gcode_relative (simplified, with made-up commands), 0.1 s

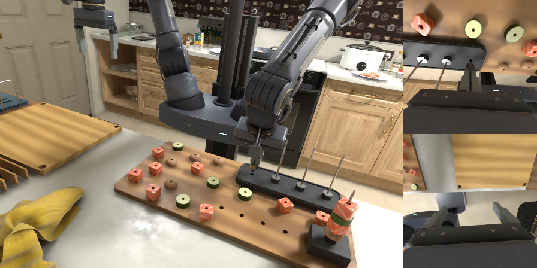R 331 -339 261, 0 0 -100, 0 -100 0, 110. L 412 208 81, -41 2 -91, -6 -100 0, 3. Base. Camera 976 228 421, -85 -26 -46, -34 94 9

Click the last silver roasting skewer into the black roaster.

T2 G91 G1 X0.3 Y0.0 Z-1.8 A0.0 B0.0 C0.0 S0.0
